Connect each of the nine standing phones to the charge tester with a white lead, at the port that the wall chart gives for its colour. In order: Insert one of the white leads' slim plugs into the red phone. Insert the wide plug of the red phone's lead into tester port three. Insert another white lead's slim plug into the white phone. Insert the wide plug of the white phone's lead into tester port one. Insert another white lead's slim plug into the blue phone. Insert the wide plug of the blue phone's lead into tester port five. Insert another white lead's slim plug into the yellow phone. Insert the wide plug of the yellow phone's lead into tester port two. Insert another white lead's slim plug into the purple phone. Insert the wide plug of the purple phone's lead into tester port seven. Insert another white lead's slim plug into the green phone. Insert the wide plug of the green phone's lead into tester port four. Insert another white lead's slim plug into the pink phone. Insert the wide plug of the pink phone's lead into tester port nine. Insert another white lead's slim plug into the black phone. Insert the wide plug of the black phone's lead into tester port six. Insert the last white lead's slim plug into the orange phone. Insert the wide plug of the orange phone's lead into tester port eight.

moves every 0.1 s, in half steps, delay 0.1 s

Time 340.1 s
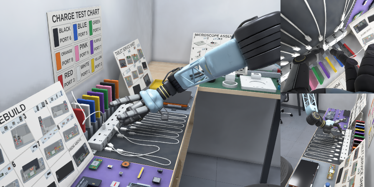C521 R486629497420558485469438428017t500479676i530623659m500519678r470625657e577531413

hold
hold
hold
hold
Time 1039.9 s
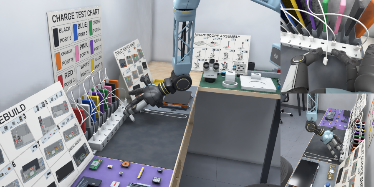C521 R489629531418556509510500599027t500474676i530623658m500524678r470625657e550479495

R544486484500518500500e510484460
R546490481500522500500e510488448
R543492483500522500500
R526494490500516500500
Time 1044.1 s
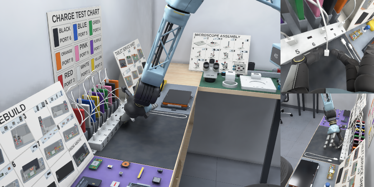C521 R491637529477569568574467558023t500476676i530622659m500522678r470622659e553483469

R500498500
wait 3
Rt500503500i500502498m500497500r500503497
R497498499t500505500m500495500
hold
Rt500505500i500503497m500495500r500503497
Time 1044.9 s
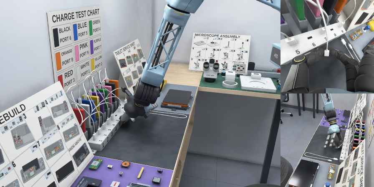C521 R491636528477569568574467558019t500478676i530622660m500520678r470622660e553483469

Rt500505500m500495500
Rt500503499m500494498r500503497
Rt500510495i500500499m500483492r500500499
Rt500517492i500497503m500472486r500497503
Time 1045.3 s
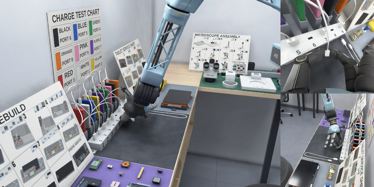C521 R491636528477569568574467558013t500481676i530621660m500517679r470621660e553483469

Rt500520491i500494505m500470484r500494505
Ri500493505m500470485r500493505
Ri500493505r500493505
R499498498i500494504r500494504
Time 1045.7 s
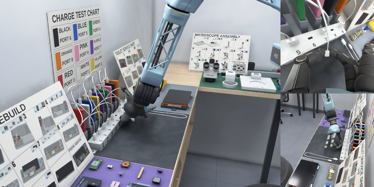C521 R491636528477569568574467558010t500483675i530615665m500515677r470615665e553483469

R499494498i500494504r500494504
R500488500i500494504r500494504
R504478500e509482495
R508472498
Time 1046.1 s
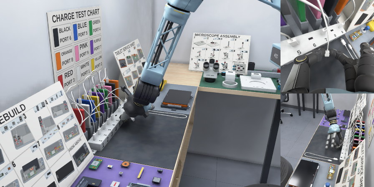C521 R490635528477569568574467558010t500483675i530607671m500515677r470607671e553482469

R506480499
R503494501
hold
hold
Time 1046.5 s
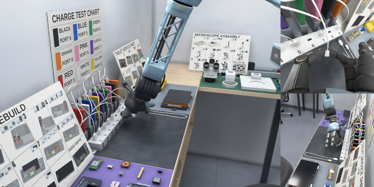C521 R492631528477569568574468559010t500483675i530605672m500515677r470605672e555479469

hold
R502492499503492510500
R502484496505484518500
R506478490507480521500
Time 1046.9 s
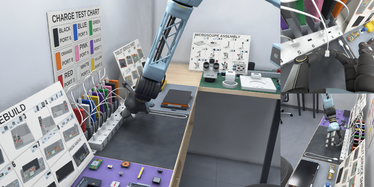C521 R491631528473568568574469560010t500483675i530605672m500515677r470605672e555479466

R505480493507480521500
R504482495509482520500
R504482495509482520500
R504482495508482523500
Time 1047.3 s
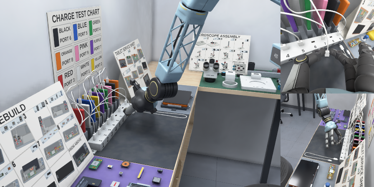C521 R492626527454559567569476568009t500483675i530605672m500515677r470605672e561480452

R503484494506480522500
R494490494502478520500e493512504
R486496499498474517500
R482498501497474515500
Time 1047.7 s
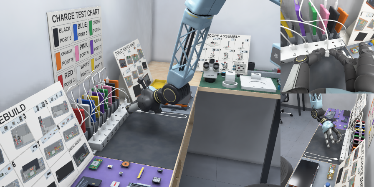C521 R491623525437548561561483577009t500483675i530605672m500515677r470605672e561482450

R480498502495474516500
R480496502495472516500
R480498502494472515500
R481498504494472515500
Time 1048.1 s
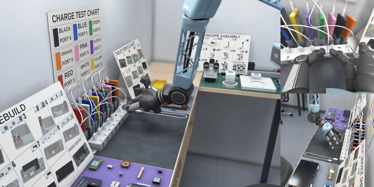C521 R487622525421542546547492588009t500483675i530605672m500515677r470605672e556484458

R483498503494474515500e478528535
R490500503496484509500
R497500502
hold
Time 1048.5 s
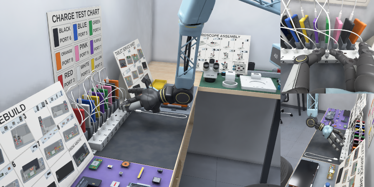C521 R483622524412536530532499595009t500483675i530605672m500515677r470605672e552488464

hold
hold
hold
Ri500507495r500507495
Ri500509494r500509494
